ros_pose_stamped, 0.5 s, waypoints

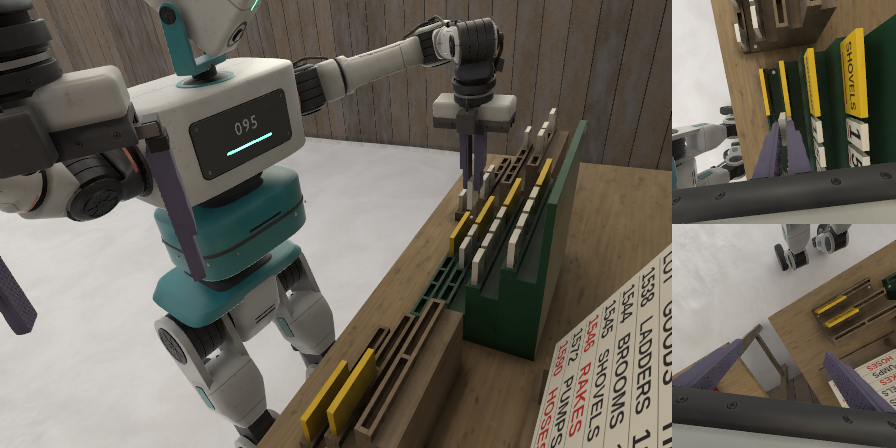R 390 -352 401, 0 0 -100, 52 86 0, 128. L 422 284 214, -2 11 -99, 99 14 0, 9. Base. Camera 740 -436 612, -59 62 -52, 77 63 -13
right_pose: {position: {x: 0.3901, y: -0.3518, z: 0.4011}, orientation: {x: 0.268, y: 0.963, z: 0.002, w: 0.001}}
right_gripper: {position: 0.1280}
left_pose: {position: {x: 0.4220, y: 0.2843, z: 0.2139}, orientation: {x: -0.654, y: -0.754, z: -0.034, w: 0.043}}
left_gripper: {position: 0.0089}
base: {forward: 0.0000, left: 0.0000, turn_left: 0.000}

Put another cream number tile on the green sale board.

right_pose: {position: {x: 0.3902, y: -0.3519, z: 0.4009}, orientation: {x: 0.268, y: 0.963, z: 0.002, w: 0.001}}
left_pose: {position: {x: 0.4455, y: 0.1761, z: 0.1961}, orientation: {x: -0.654, y: -0.754, z: -0.034, w: 0.040}}
left_gripper: {position: 0.0000}
